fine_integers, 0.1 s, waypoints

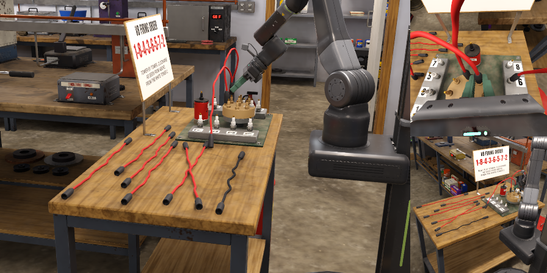R 478 -298 151, 69 10 -72, 14 -99 0, 16. Base. Camera 190 1677 576, 19 -94 -30, -98 -20 2
47804,-29777,15144,-28553,-2014,-11540,1639,0,0,0

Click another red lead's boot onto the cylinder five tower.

47804,-29777,12344,-28636,-2005,-11365,36,-17,14,0
